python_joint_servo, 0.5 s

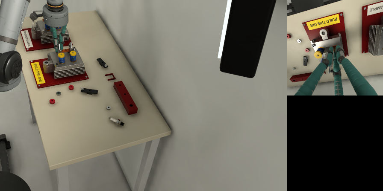R joints 8 -60 35 95 -16 58 6, 461 285 957, 0 0 -100, -49 87 0, 13. Torso joints 781. Base. Camera 224 -830 1808, 40 59 -70, 89 -42 15
arm.servo_j([0.148, -1.046, 0.603, 1.666, -0.272, 1.017, 0.111])
arm.gripper.move(0.013)
torso.move(0.781)
base.move(0.000, 0.000, 0.000)

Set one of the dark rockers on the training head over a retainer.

arm.servo_j([0.132, -1.027, 0.560, 1.649, -0.295, 1.088, 0.086])
arm.gripper.move(0.014)
